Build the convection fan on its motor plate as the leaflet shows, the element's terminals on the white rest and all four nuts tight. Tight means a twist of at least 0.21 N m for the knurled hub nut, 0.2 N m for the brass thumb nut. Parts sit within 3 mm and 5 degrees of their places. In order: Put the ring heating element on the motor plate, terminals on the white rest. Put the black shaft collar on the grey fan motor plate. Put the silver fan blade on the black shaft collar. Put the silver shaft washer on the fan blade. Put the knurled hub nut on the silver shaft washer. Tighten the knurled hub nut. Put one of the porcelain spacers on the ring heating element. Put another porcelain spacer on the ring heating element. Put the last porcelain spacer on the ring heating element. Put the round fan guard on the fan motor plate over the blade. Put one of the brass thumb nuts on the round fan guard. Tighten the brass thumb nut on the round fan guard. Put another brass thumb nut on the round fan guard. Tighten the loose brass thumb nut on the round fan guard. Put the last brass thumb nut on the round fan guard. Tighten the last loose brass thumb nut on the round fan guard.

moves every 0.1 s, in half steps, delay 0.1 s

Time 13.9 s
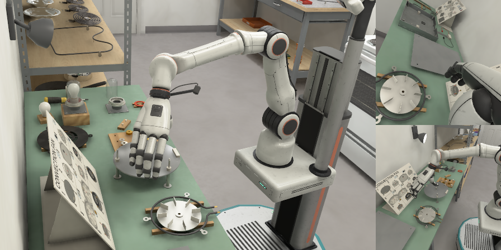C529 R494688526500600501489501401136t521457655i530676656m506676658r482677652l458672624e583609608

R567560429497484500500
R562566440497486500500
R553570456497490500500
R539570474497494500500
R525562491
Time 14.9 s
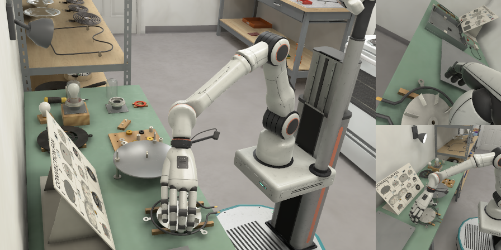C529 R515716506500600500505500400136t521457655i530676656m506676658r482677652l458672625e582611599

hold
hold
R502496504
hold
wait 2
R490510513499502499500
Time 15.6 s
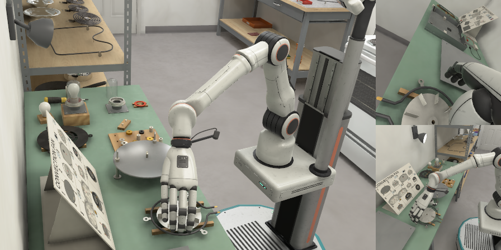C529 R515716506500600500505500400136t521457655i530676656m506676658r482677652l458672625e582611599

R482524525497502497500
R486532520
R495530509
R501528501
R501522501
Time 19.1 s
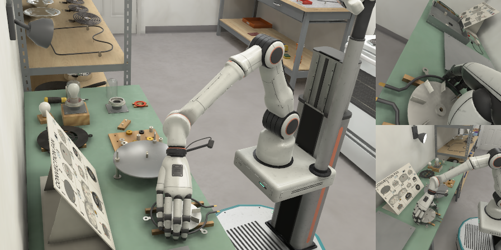C529 R512726509501600499504499400136t522466665i530668664m505668666r482665663l460659637e578613598

R500472503t499508503r500497502
R500460503
R501454501
R501468501t498507503r501495502
R501488501
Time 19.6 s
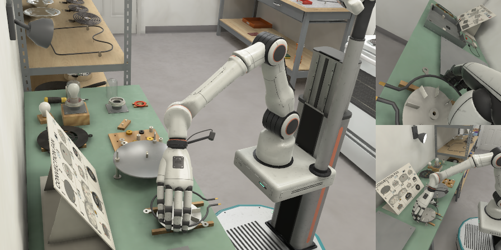C529 R512717509500600499504499400136t522466665i530668664m505668666r482664663l460659637e581611600

hold
hold
R500472506t497507502m501494501r501494503
R497446509
R492424520
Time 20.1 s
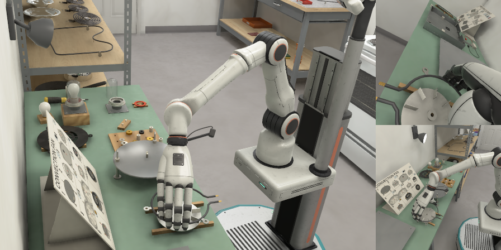C529 R512713509501600499504499400136t522467665i530668664m506668666r482664664l460659637e582610601

R481420534r501492503
R472424553
R464438570
R458454582501498499500
R454468589
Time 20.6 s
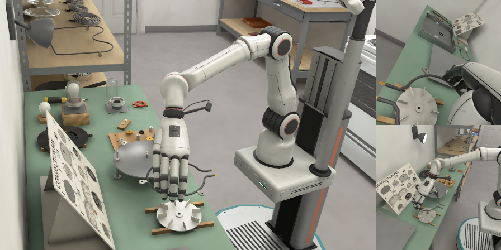C529 R506695522500600498504498400136t522467665i530668664m506668666r482664664l460659637e585608608

R451482592501498499500
R451490592
R452498595501498499500
R453502593
R453506590
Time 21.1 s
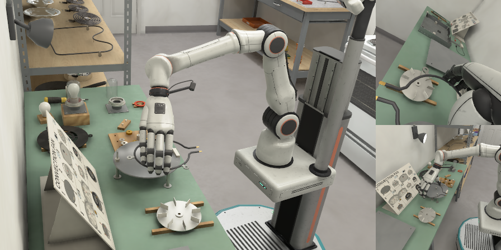C529 R494691544500600497506497400136t522467665i530668664m506668666r482663664l460659637e582609612

R454510586
R462516575501498499500
R469520562
R478524543
R488524527
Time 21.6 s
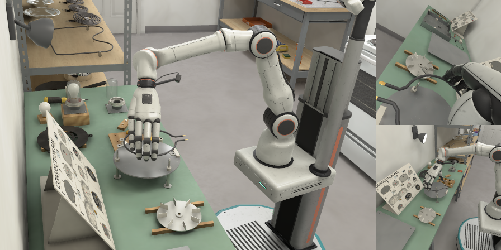C529 R482696566501600497508497400136t522467665i530668664m506668666r482663664l460659637e573612616

R496516513
hold
hold
hold
R501498501
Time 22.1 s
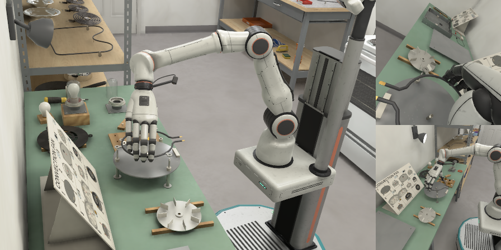C529 R481699568501600498507498400136t522467665i530668664m506668666r482663664l460659637e572612617

hold
R501500501
R501504501500500503500
R501506501
R503506500500500503500
R504506501
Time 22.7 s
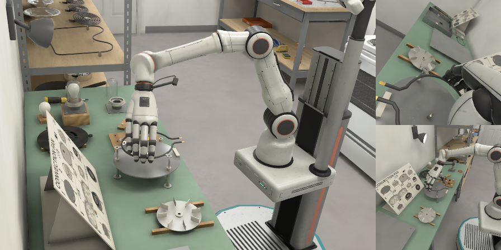C529 R481700568500600498507498400136t522467665i530668664m506668666r482663664l460659637e572612617

R504506501
R501504501
R501504501
R501502501
R501504501
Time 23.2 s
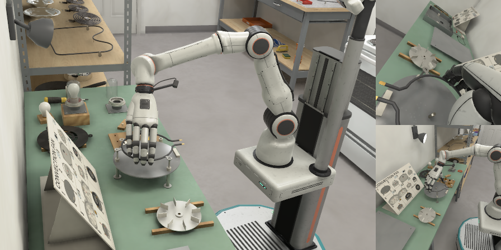C529 R481702568499600498507498400136t522467665i530668664m506668666r482663664l460659637e572612617

R501504501
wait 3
Ri498491504r502492503
hold
R503496500
hold
hold
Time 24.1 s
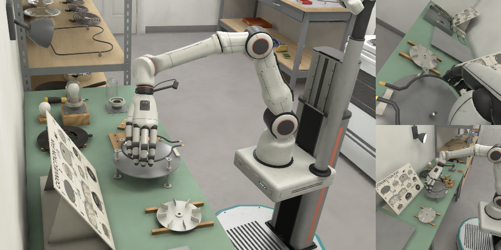C529 R481703568499600498507498400136t522467665i530668664m506668666r482664664l460659637e572612617

hold
R503502500
R503506500
R503504503
R503500503
R503500503
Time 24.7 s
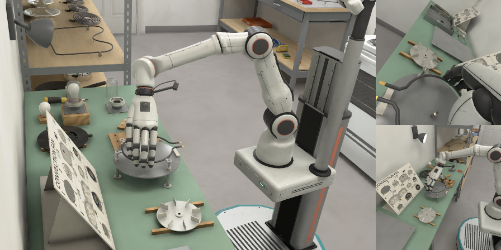C529 R481704568499600498507498400136t522467665i530668664m506668666r482664664l460659637e572612617

hold
R501500501
R501500501
R501500501
hold
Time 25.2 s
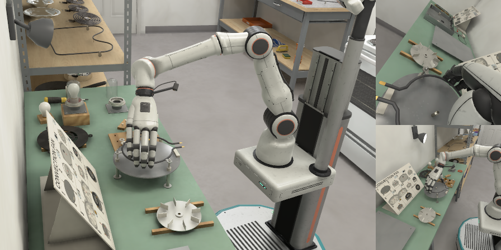C529 R481705568499600498507498400136t522467665i530668664m506668666r482664664l460659637e572612617

hold
R503504500
R503512500
R500516500
R500512500
R501510501
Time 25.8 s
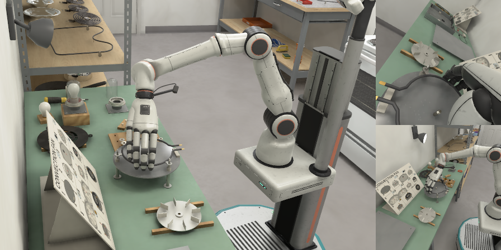C529 R481708568500600498507498400136t522467665i530668664m506668666r482664664l460659637e571613616

R503506500
R501502501
hold
hold
hold
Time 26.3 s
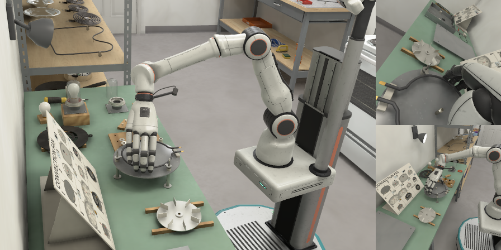C529 R481710568499600498507498400136t522467665i530668664m506668666r482664664l460659637e570613616

R503498500t498503501i499495502m500497501r501496502
Rt499500500i500500501m500500501r500500501
Rt500499499i500501499m500501499r500501499l500501499
Rt497498499i500501499m500501498r500501498l500502498
Rt498497498i500501497m500502497r500502498l500503497
Rt500496498i500503497m500503497r500503498l500503497
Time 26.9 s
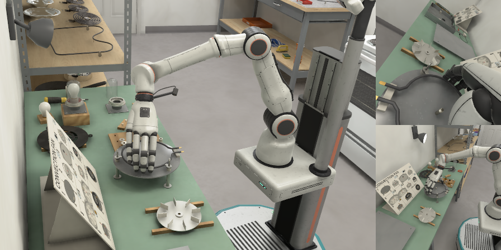C529 R481710568499600498507498400136t522466664i530670663m506670665r482665663l460660637e570613616

Rt501492494i500506494m500506494r500508493l498510491
Rt501494494i500504496m500504496r500507493l499510491
Rr500507493
hold
hold
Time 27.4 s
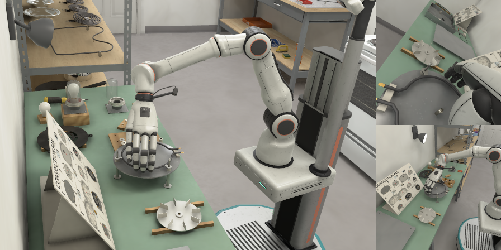C529 R481709568499600498507498400136t522457657i530675657m506676659r482675654l458671626e570613616

hold
R501492501
R501482501
R501464501
R501442501
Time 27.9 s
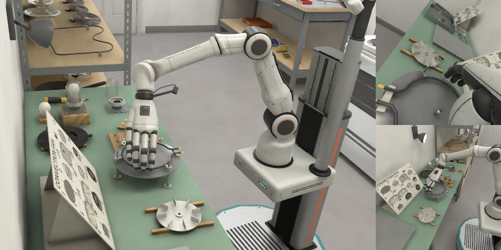C529 R481707568499600498507498400136t522457657i530675657m506676659r482676653l458671626e571613616

R501428501
R501426501
R501446501
R501474501
hold
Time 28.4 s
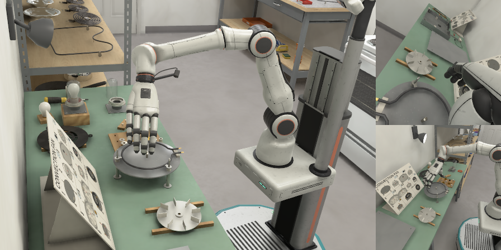C529 R481691568499600498508498400136t522457657i530675657m506676659r482676653l458672626e575611617

hold
hold
Rt500501501i499499501m500498500
Rt500506506i497493507m499479504r500487505l500498502
Rt501513512i494487512m500423496r500438508l501475518
Rt498521515i493478516m502402471r502394476l507416519
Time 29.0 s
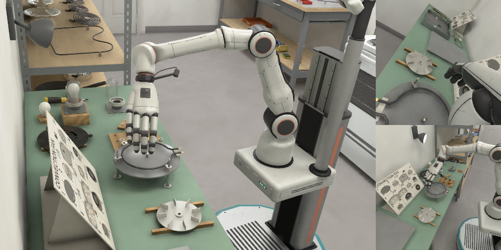C529 R481691568499600498507498400136t522459659i529674659m505669660r482673655l459671626e574611617

Rt500520511i495480512m504419443r503404446l511391479
Rt502513506i497485507r504449437l509419441
Rt501506502r502487463l505469447
Rm500498494l500497474
Rm500499498l501500497
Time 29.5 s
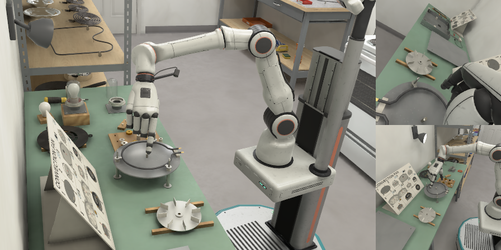C529 R481691568499600498507498400100t523484675i521648676m509563607r485557598l469555593e575611617

Rr500500498l501500497
Rl501500497
Rl501500497
Rl501501498
R502498504t500511502i500495502
R499498513499502501500t500517502i500489501
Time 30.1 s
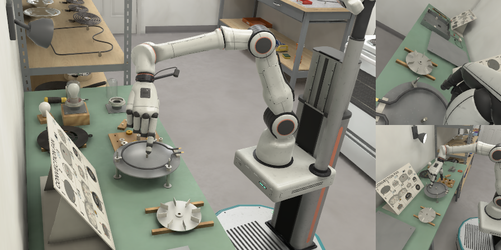C529 R481691568499600498507498400099t522484675i521647677m509562605r486557594l470555586e574611617

R498498523499506501500t500516501i500489501
R498498528500508500500t500511500i500489500
R498496534497510506500t500511500i500489500
R500494541493510519500t500514500i500489500
R503490547489510529500t500512500i500489500
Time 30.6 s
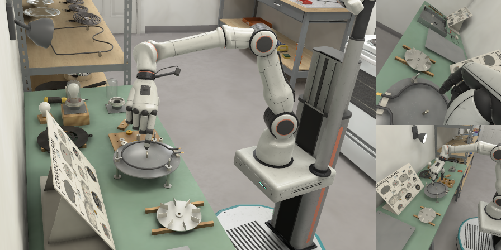C529 R480691575495600496501496400065t522508677i521627678m509562605r486557594l470556585e580609620

R503490549488512533500t500510499i500489500
R500492552488514533500t500508495i500489496
R499494554488514533500t500509488i500489489
R499494554491514530500t500509483i501488481
R497496555495514523500t500504490i502489483
